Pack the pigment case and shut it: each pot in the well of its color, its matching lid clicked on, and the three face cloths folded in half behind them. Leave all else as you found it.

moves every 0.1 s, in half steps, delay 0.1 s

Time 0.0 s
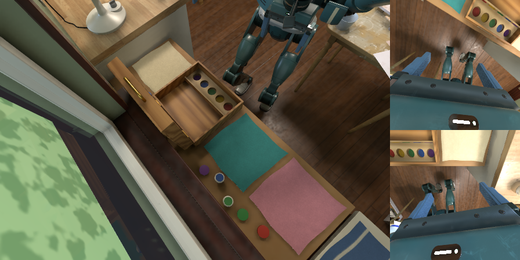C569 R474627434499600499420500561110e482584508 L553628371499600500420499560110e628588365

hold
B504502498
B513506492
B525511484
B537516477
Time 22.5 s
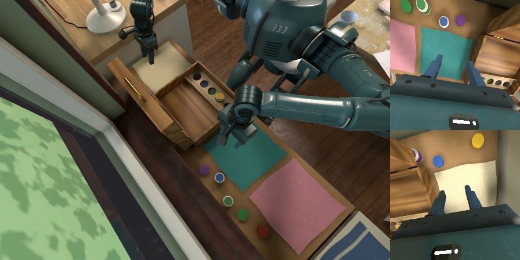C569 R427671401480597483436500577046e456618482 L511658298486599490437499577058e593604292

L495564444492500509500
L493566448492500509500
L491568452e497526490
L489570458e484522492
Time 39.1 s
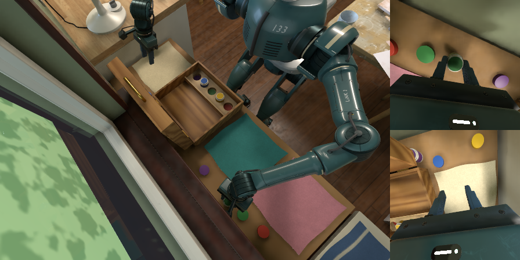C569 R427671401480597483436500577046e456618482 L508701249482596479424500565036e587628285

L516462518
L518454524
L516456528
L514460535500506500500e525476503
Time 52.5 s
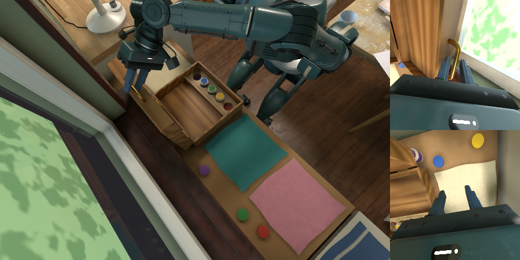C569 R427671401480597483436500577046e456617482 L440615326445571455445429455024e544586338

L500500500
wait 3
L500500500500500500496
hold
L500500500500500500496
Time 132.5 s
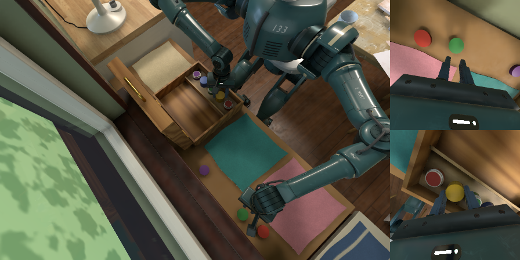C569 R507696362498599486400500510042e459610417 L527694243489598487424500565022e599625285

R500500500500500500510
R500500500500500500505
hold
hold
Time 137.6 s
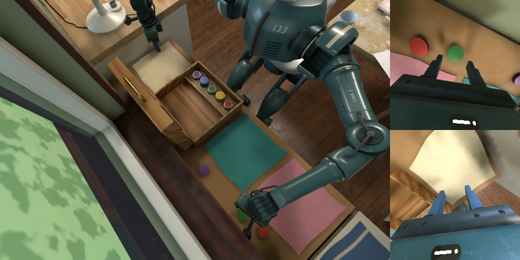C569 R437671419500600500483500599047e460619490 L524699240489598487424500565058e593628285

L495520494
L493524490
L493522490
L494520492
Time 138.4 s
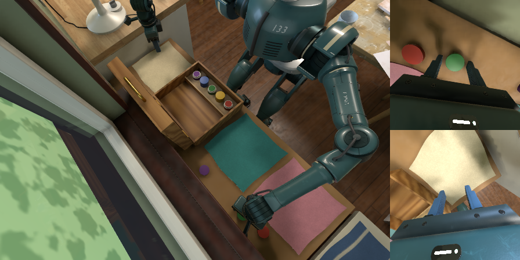C569 R437671419500600500483500599047e460619490 L522706237489598487424500565058e589632285

L500500500500500500475
hold
hold
hold
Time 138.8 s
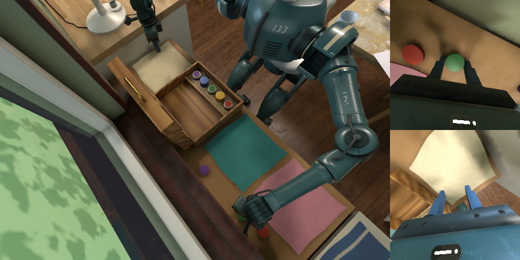C569 R437671419500600500483500599047e460619490 L522706237489598487424500565043e589632285

hold
hold
L505478506
L509456516
L511448522
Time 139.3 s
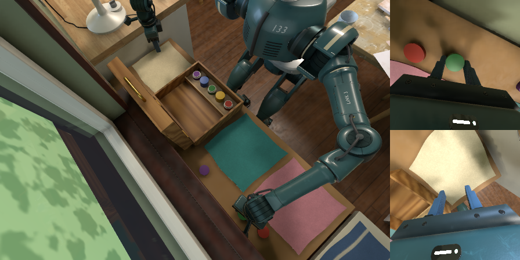C569 R437671419500600500483500599047e460619490 L523703238489598486424500565042e590631285

L509452528
L504458542500506500500e528472504
L496464558500510500500
L492470572502512499500
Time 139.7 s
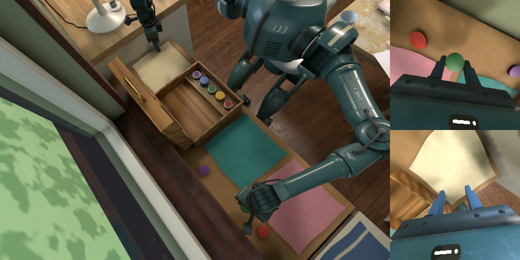C569 R437671419500600500483500599047e460619490 L524693246488598486426500567042e597625285

L487474582502514499500
L486476588500514500500
L488476587500514500500
L488476587503514500500e506480505
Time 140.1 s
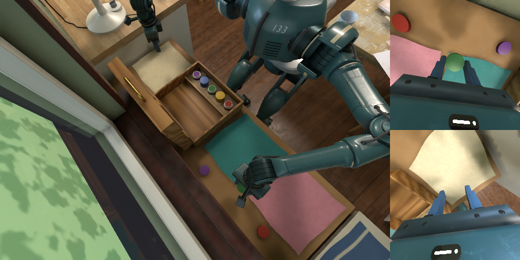C569 R437671419500600500483500599047e460619490 L522687264487598487433501574042e602621286

L486476588503514500500
L486474588500516500500
L486476588500516500500
L484478588502514499500
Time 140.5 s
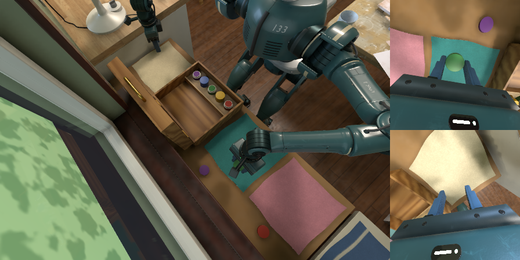C569 R437671419500600500483500599047e460619490 L519682283486598489442501581042e602617287

L484480588502514499500e479476506
L482484589501516502500e473474508
L482488589501518502500
L479490589500520500500
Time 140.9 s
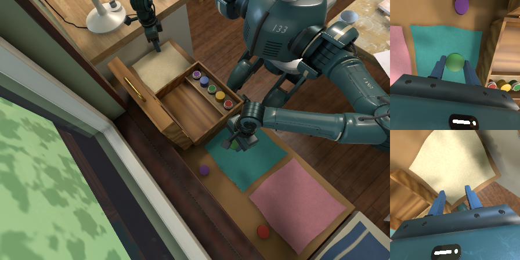C569 R438671419500600500483500599047e460619490 L516678303485598491451500587042e597613288

L479492589502524499500
L476496588502524499500
L476498588501524502500e445480517
L475500589501524502500e442478519
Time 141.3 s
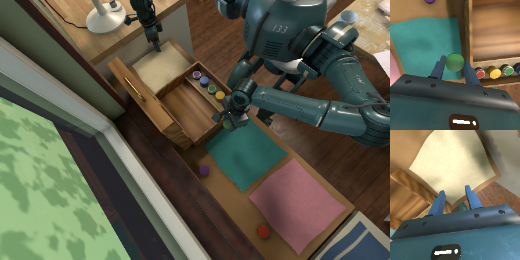C569 R438671419500600500483500599047e460619490 L511677322484599494467500594042e587609290

L474498588501524502500e437482523
L476500588500524500500
L476500588500524500500
L476500588500524500500
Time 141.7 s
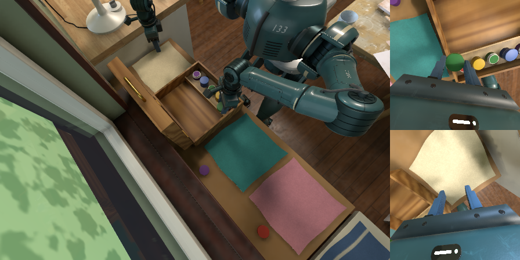C569 R437671419500600500483500599047e460619490 L506677342483598497485501599042e574605296

L474500588502522499500
L474500588503524500500e434490542
L475504587501524502500
L480520576501518502500
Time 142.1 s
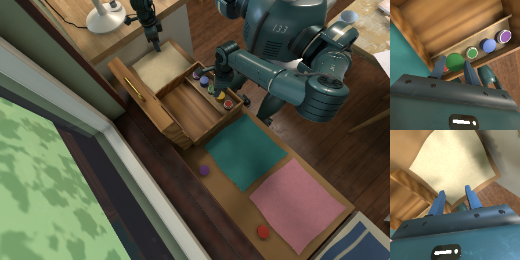C569 R437671419500600500483500599047e460619490 L501677361483599500503500600042e558603304

L483538560500510500500
L487544540
L493538523
L497522512
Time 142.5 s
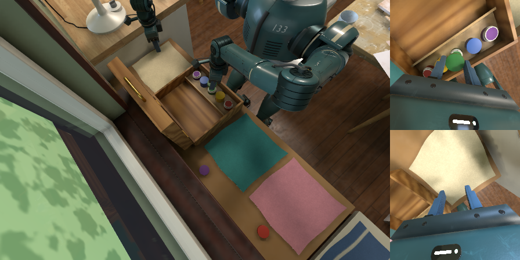C569 R437671419500600500483500599047e460619490 L498685373483599501509501600042e546605312

hold
hold
hold
L500508497
L500518497
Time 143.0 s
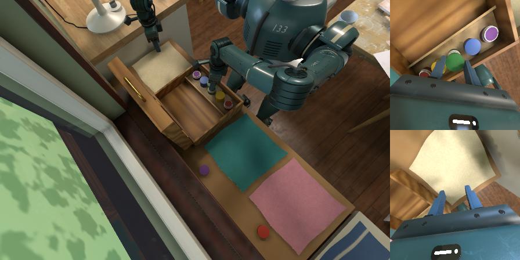C569 R437671419500600500483500599047e460619490 L497687374483598501509500600042e545606313

L502522499
L500520500
L500518500
L500516500e497502502
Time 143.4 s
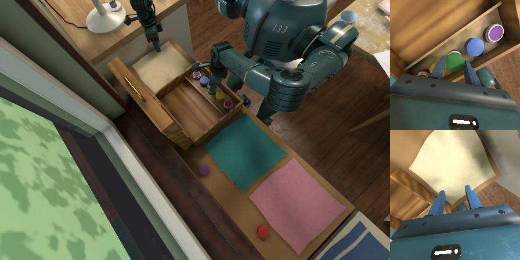C569 R437671419500600500483500599047e460619490 L497691374483599501509500600042e543608313

L500512500e498498504
L500508500
L500508500
L500508500
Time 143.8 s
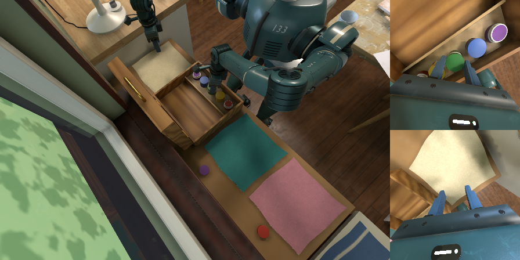C569 R438671419500600500483500599047e460619490 L497694374483598501509500600042e543609314

L500508500
L500508500
hold
hold
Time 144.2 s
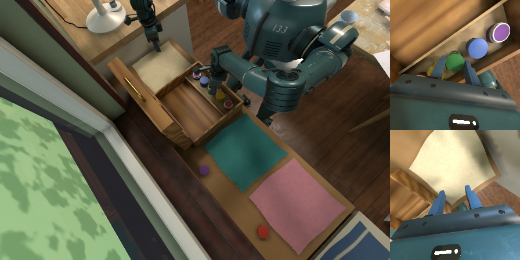C569 R437671419500600500483500599047e460619490 L497695374483598501509500600042e542610314

hold
L500502500
L500504500
L500506500
L500508500
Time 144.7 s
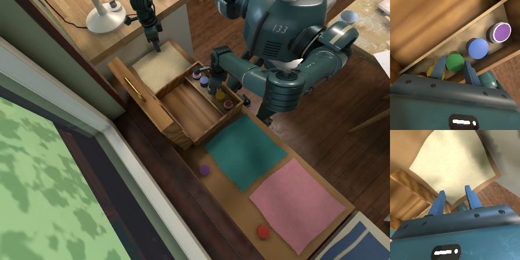C569 R438671419500600500483500599047e460619490 L497696374483598501509500600042e542610314

L500510500
L500512500
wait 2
L500506500
L500502500
L500498500
L500496500
